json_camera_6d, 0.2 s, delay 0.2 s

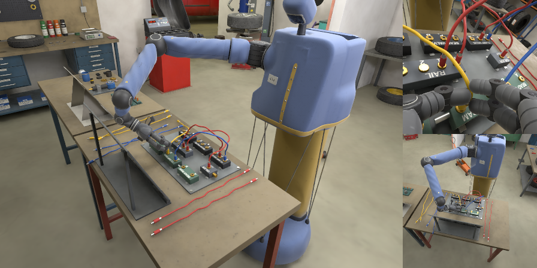R -160 62 1359, 82 54 18, 8 21 -97, 0, tips 0 -10 158, 15 8 160, -15 9 160. Base. Camera 830, 1 -86 -51
{"arm": {"position": [-0.160, 0.062, 1.359], "rotation": [0.563, -0.816, -0.131, 0.078, 0.211, -0.974], "gripper": 0.000, "thumb": [0.000, -0.010, 0.158], "index": [0.015, 0.008, 0.160], "middle": [-0.015, 0.009, 0.160]}, "base": [0.000, 0.000, 0.000]}

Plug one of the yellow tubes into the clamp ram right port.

{"arm": {"position": [-0.159, 0.074, 1.367], "rotation": [0.562, -0.816, -0.132, 0.079, 0.212, -0.974], "gripper": 0.000, "thumb": [0.000, -0.002, 0.155], "index": [0.015, 0.000, 0.156], "middle": [-0.015, 0.003, 0.157]}, "base": [0.000, 0.000, 0.000]}
